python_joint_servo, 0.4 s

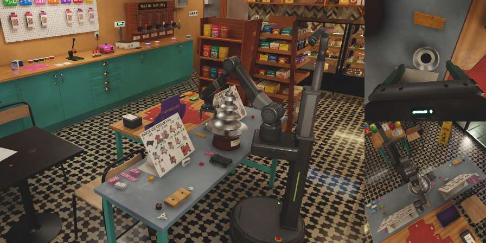R joints 25 58 74 0 48 71, 555 -297 98, 0 1 -100, 100 -9 0, 110. Torso joints 531. Base. Camera 94 1937 1093, 27 -87 -41, -96 -29 0
arm.servo_j([0.428, 1.012, 1.292, 0.006, 0.840, 1.234])
arm.gripper.move(0.110)
torso.move(0.531)
base.move(0.000, 0.000, 0.000)

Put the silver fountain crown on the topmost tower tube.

arm.servo_j([0.429, 1.032, 1.282, 0.005, 0.826, 1.233])
